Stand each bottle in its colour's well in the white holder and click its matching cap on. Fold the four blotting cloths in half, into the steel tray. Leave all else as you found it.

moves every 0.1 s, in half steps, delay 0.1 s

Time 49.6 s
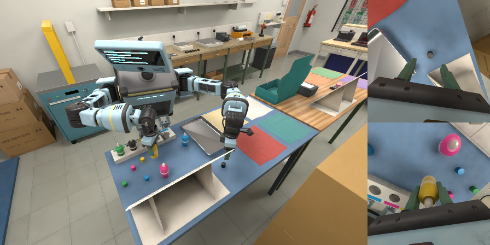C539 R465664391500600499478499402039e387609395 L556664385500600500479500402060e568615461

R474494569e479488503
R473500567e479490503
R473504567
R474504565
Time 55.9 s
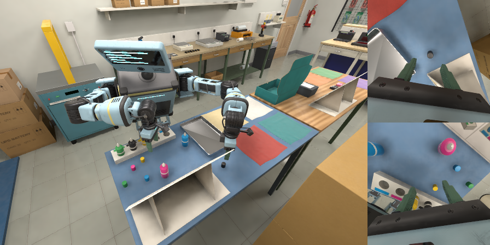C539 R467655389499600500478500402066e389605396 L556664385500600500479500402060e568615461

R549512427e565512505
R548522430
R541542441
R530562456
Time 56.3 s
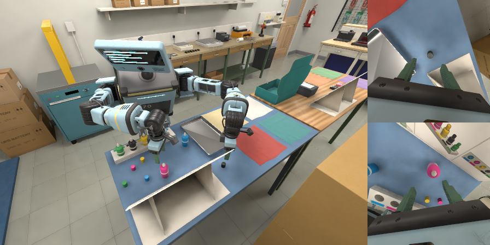C539 R478658374499600501478500402066e402608397 L556664385500600500479500402060e568615461

R516576475
R504582491
R500570500e499530494
R500550500
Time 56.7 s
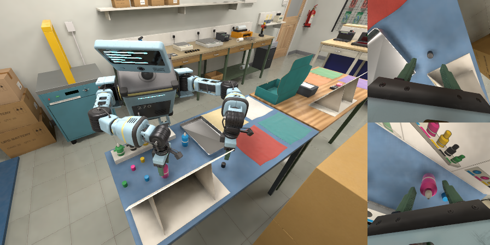C539 R480674369499600500478500402066e408617397 L556664385500600500479500402060e568615461

R500526500
R500510500
hold
hold
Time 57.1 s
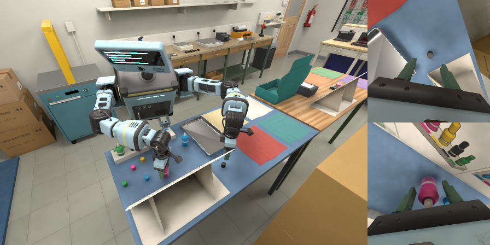C539 R480679369500600500478500402066e408620397 L556664385500600500479500402060e568615461

R500500500500500500494
hold
R500500500500500500494
hold
R500500500500500500494
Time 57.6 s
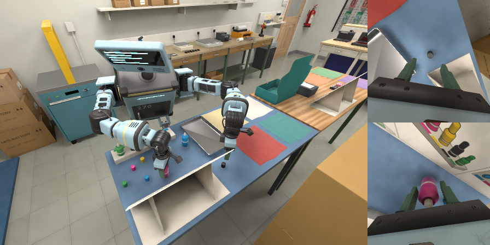C539 R480679369500600500478500402055e408620397 L556664385500600500479500402060e568615461

hold
R500500500500500500494
hold
R500500500500500500494
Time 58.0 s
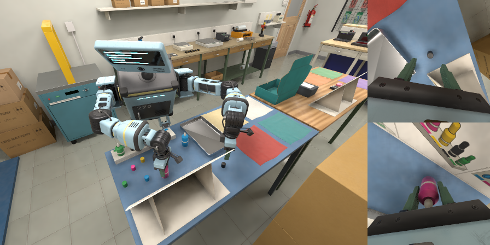C539 R480679369500600500478500402043e408620397 L556664385500600500479500402060e568615461

hold
R500500500500500500494
hold
hold
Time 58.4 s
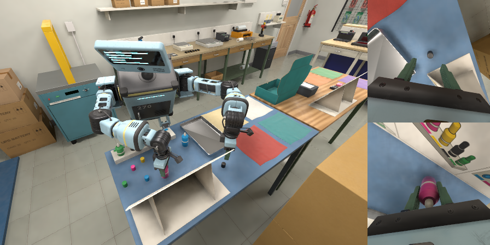C539 R481679369500600500478500402039e408620397 L556664385500600500479500402060e568615461

hold
R501478502
R499456503
R499446510
R497450520
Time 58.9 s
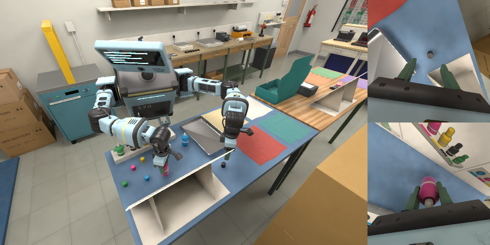C539 R480673370500600500478500402039e408618397 L556664385500600500479500402060e568615461

R494458538
R492470559e474472498
R489478579e471474498
R487482587e471482498
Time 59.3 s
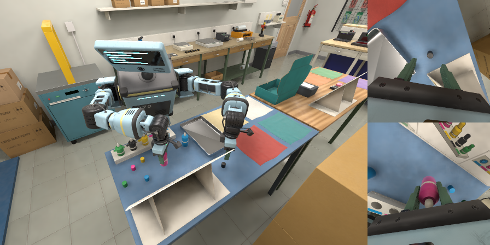C539 R479665380500600499478499402039e404612397 L556664385500600500479500402060e568615461

R487488587e477482499
R486494583
R486498578
R485502577
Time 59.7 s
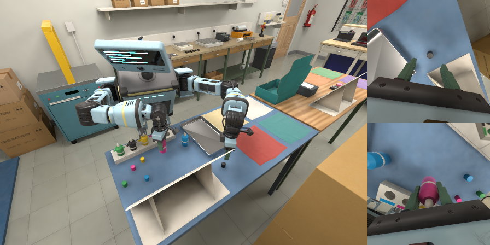C539 R476663398500600499478499402039e398608396 L556664385500600500479500402060e568615461

R485502577
R484502575e499490503
R484504575e500484504
R482504571
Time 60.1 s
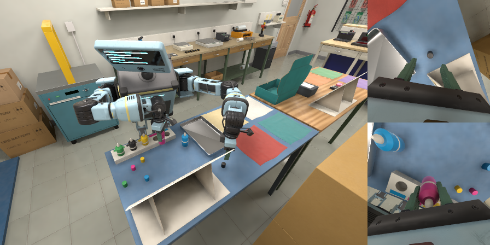C539 R473663415500600499478500402039e397607397 L556664385500600500479500402060e568615461

R485504559
R490504540
R495502519
R498500505
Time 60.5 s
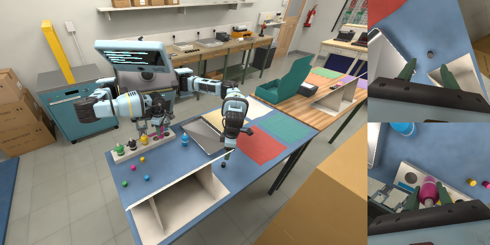C539 R470664426500600500478500402039e397605397 L556664385500600500479500402060e568615461

hold
hold
R489502504
R475506509
R467512511
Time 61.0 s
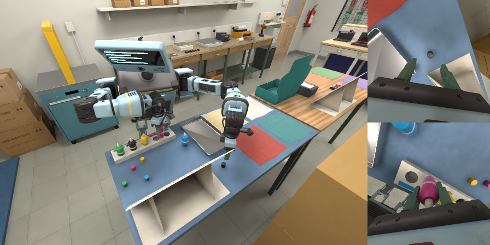C539 R469665427500600500478500402039e397605397 L556664385500600500479500402060e568615461

R467518511
R475520509
R487518505
R494510501
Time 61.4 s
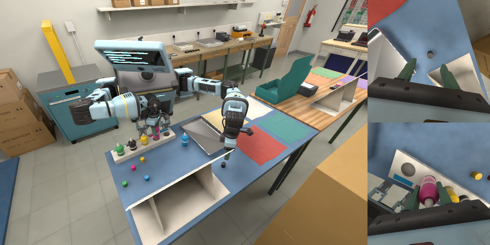C539 R462668429500600500478500402039e392607396 L556664385500600500479500402060e568615461

hold
hold
hold
R500502500
R500506500
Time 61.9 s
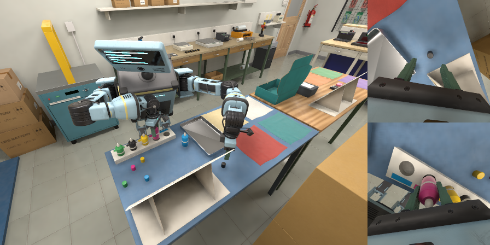C539 R462669429500600500478500402039e391608396 L556664385500600500479500402060e568615461

R500510500
R500510500
R500510500
R500510500
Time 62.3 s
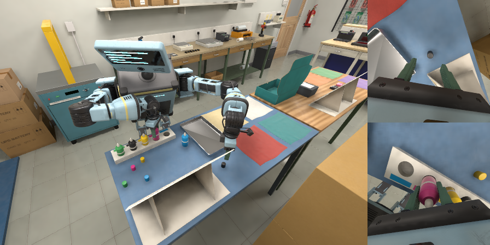C539 R462671429500600500478500402039e391609395 L556664385500600500479500402060e568615461

R500512500
R500512500
R500510500
R500508500
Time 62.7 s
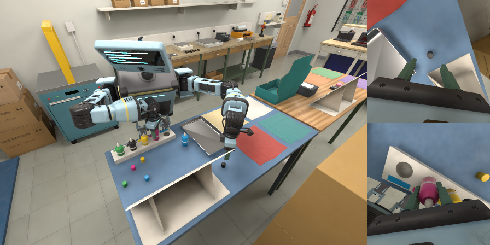C539 R462674429500600500478500402039e392610395 L556664385500600500479500402060e568615461

R500510500
R500512500
R500510500
R500510500
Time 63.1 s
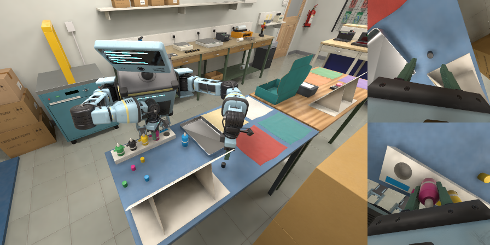C539 R462676429500600500478500402039e392612395 L556664385500600500479500402060e568615461

R500510500e500498500
R500500500
hold
hold
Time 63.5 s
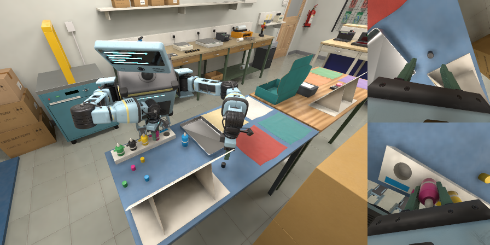C539 R462677429500600500478500402039e392611395 L556664385500600500479500402060e568615461

hold
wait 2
R500500500500500500527
hold
hold
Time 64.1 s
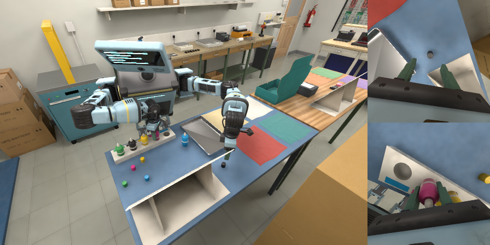C539 R462677429500600500478500402047e392611395 L556664385500600500479500402060e568615461

hold
hold
hold
R500474500
R500448500
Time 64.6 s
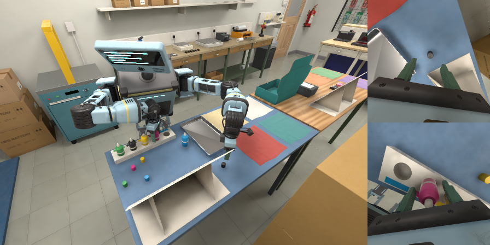C539 R462677429500600500478500402066e392611395 L556664385500600500479500402060e568615461

R500430500
R504422500
R531428494
R560442492
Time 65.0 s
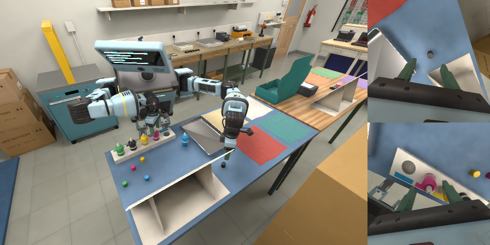C539 R462663429500600500478500402066e391605397 L556664385500600500479500402060e568615461

R581468489
R590488489
R593500487
R595502486e583502527
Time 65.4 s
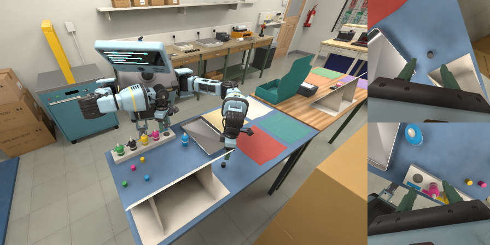C539 R478655427500600500478500402066e405602400 L556664385500600500479500402060e568615461

R592504488e579500532
R585512489
R574540489
R559566490
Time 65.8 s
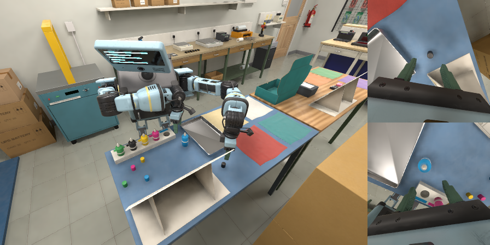C539 R497656425499600500478500402066e422603406 L556664385500600500479500402060e568615461

R533584493
R511588499e514544497
R500574500e503534494
R500552500e503522496
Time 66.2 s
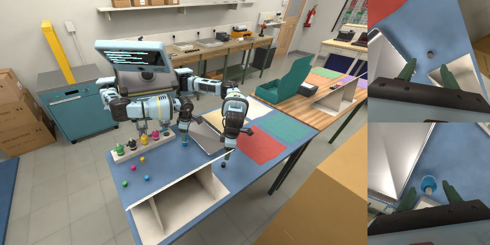C539 R506672423499600500478500402066e429612408 L556664385500600500479500402060e568615461

R500528500
hold
hold
hold
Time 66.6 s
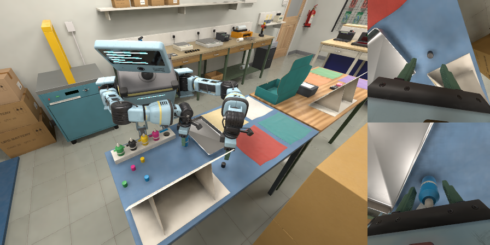C539 R506679423500600500478500402066e430616407 L556664385500600500479500402060e568615461

R500500500500500500494
hold
hold
R500500500500500500494
hold
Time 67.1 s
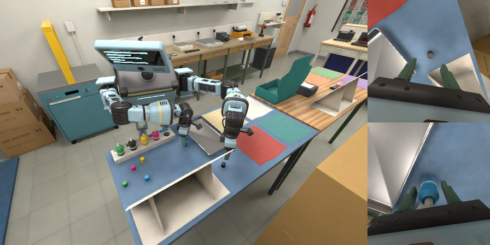C539 R506679423500600500478500402060e430616407 L556664385500600500479500402060e568615461

R500500500500500500494
hold
R500500500500500500494
hold
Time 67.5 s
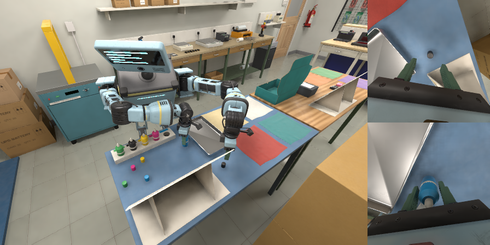C539 R506679423500600500478500402048e430616407 L556664385500600500479500402060e568615461

R500500500500500500494
hold
R500500500500500500494
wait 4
R500478500
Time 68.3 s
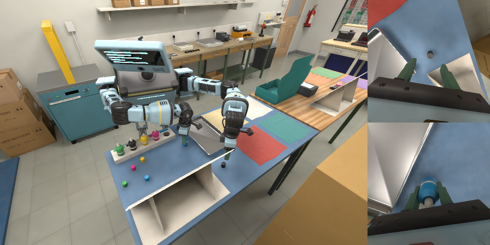C539 R506679423500600500478500402039e430616407 L556664385500600500479500402060e568615461

R498456501
R491440505
R480440513
R459450525
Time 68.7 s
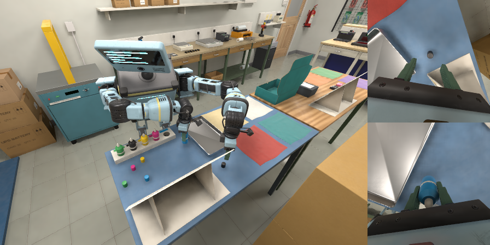C539 R505671424500600500478500402039e429612407 L556664385500600500479500402060e568615461

R438468537e456470483
R429486541e451474481
R434498541
R449504535
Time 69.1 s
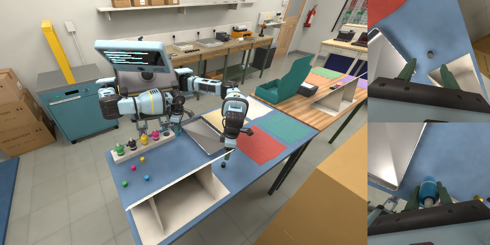C539 R493664431500600499478500402039e420605404 L556664385500600500479500402060e568615461

R464504527
R483504514
R494502506
hold
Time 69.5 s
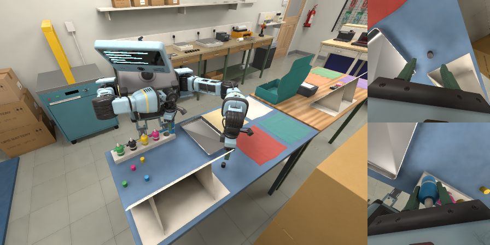C539 R485664437500600500478500402039e415605402 L556664385500600500479500402060e568615461

hold
R488502502
R474504507
R466510509
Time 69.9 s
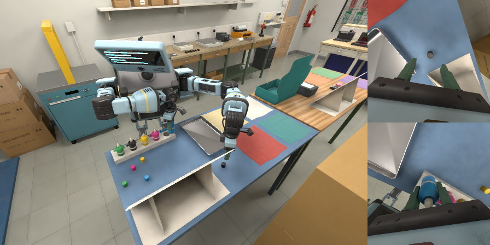C539 R484665437500600500478500402039e414605402 L556664385500600500479500402060e568615461

R466518509
R474522507
R484518504
R494510501
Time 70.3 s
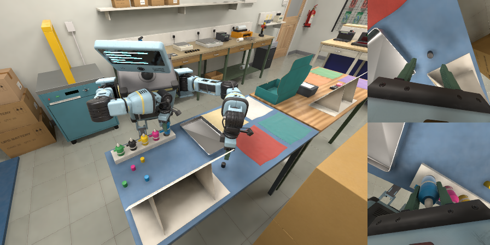C539 R477668439500600500478500402039e410606400 L556664385500600500479500402060e568615461

hold
hold
hold
R500502500
R500506500
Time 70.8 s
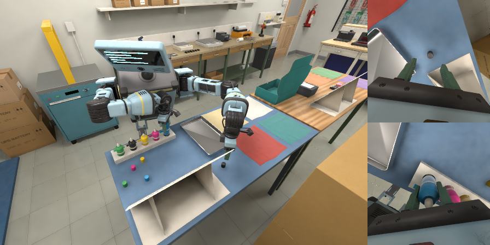C539 R476669439500600500478500402039e409607400 L556664385500600500479500402060e568615461

R500510500
R501510502
R501510502
R498510501
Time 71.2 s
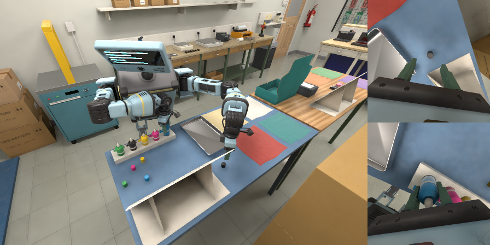C539 R476672439500600500478500402039e410608399 L556664385500600500479500402060e568615461

R498510501
R500510500
R502512499e504496503
R499512498e504498503
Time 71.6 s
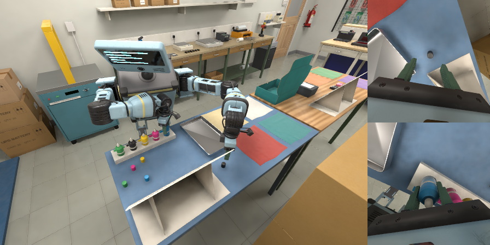C539 R476674439500600500478500402039e410609399 L556664385500600500479500402060e568615461

R500510500
R500510500
R500510500
R500510500
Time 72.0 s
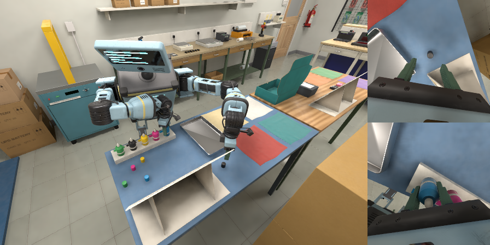C539 R476676439500600500478500402039e410610399 L556664385500600500479500402060e568615461

R500510500
R500500500
hold
hold
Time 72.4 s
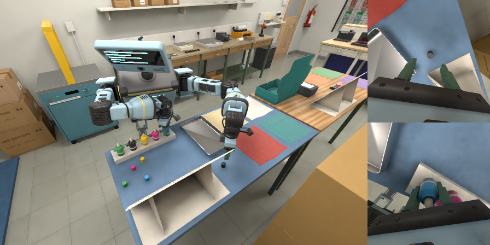C539 R476677439500600500478500402039e410610399 L556664385500600500479500402060e568615461

hold
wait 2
R500500500500500500522
hold
hold
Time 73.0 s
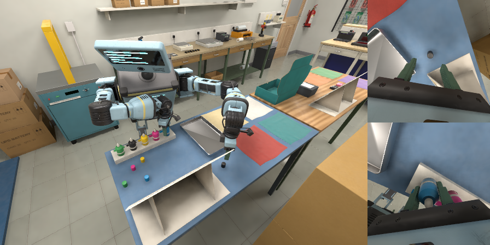C539 R476677439500600500478500402049e410610399 L556664385500600500479500402060e568615461

hold
hold
hold
R500472500
R500442500
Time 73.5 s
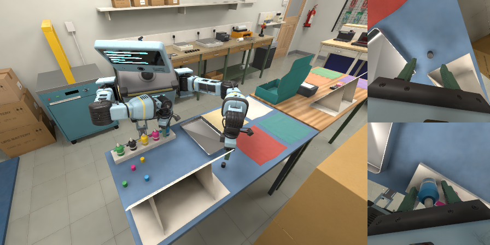C539 R476676439500600500478500402061e410610399 L556664385500600500479500402060e568615461

R500422500
R499418498
R497430490
R493448474e479474503
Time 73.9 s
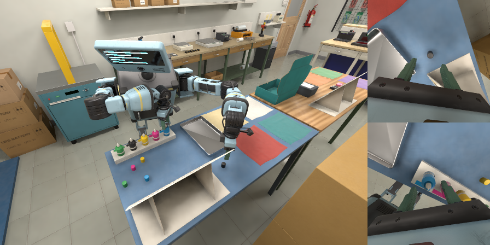C539 R476660439500600500478500402061e408603400 L556664385500600500479500402060e568615461

R488470445e465488494
R481484419e454506487
R477496410e453514485
R477502410e457514487
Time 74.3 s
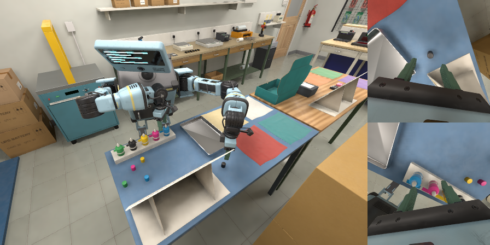C539 R473654425500600500478500402061e401601399 L556664385500600500479500402060e568615461

R479506413e459518488
R479508413e465520490
R478508411e467512493
R479510413
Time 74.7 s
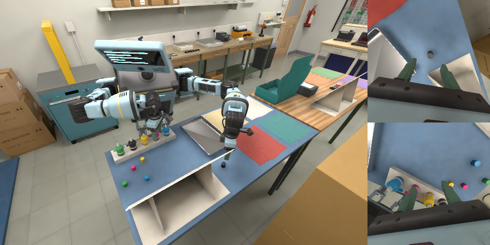C539 R468655406500600500478500402061e392605397 L556664385500600500479500402060e568615461

R480512415
R480516418500500500500
R480516418
R481520419
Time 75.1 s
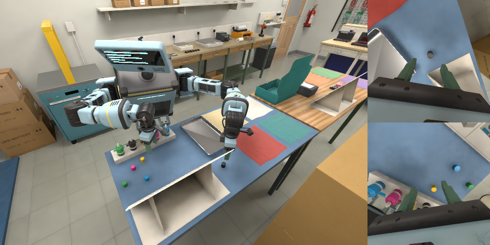C539 R464658387500600500478500402061e387608395 L556664385500600500479500402060e568615461

R480532415e495520496
R480544415e500522496
R483554427e502528495
R487562448e500534496
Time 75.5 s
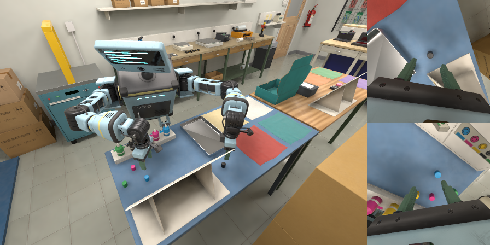C539 R460666369500600500478500402061e386613394 L556664385500600500479500402060e568615461

R493574472e500538496
R500576491e503536496
R500564500
R499548503
